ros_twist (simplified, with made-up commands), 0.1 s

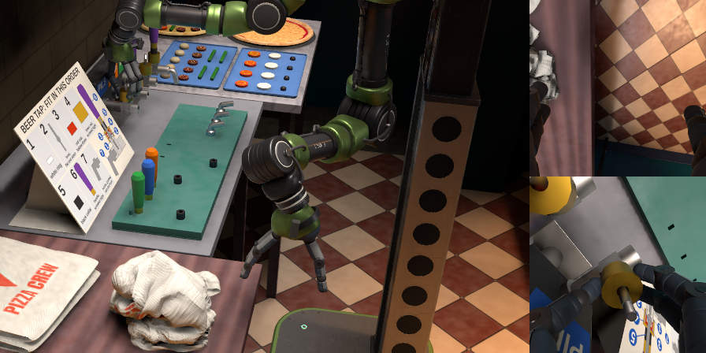R 701 -174 128, -15 8 -98, -87 45 17, 28, tips 0 -22 145, 12 23 146, -12 23 146. L 183 516 102, 10 17 -98, -100 -1 -10, 126, tips 0 75 145, 12 -74 147, -12 -74 147. Base. Camera 108 1697 994, 9 -86 -50, -99 -14 6

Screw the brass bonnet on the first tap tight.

right_twist: {linear: {x: -0.006, y: 0.000, z: 0.002}, angular: {x: 0.01, y: 0.02, z: -2.08}}
right_gripper: {position: 0.012}
right_thumb: {thumb_x: 0.000, thumb_y: 0.000, thumb_z: 0.000}
right_index: {index_x: 0.000, index_y: 0.000, index_z: 0.000}
right_middle: {middle_x: 0.000, middle_y: 0.000, middle_z: 0.000}
left_twist: {linear: {x: 0.000, y: 0.000, z: 0.000}, angular: {x: 0.00, y: 0.00, z: 0.00}}
left_gripper: {position: 0.126}
left_thumb: {thumb_x: 0.000, thumb_y: 0.000, thumb_z: 0.000}
left_index: {index_x: 0.000, index_y: 0.000, index_z: 0.000}
left_middle: {middle_x: 0.000, middle_y: 0.000, middle_z: 0.000}
cmd_vel: {linear: {x: 0.000, y: 0.000}, angular: {z: 0.00}}
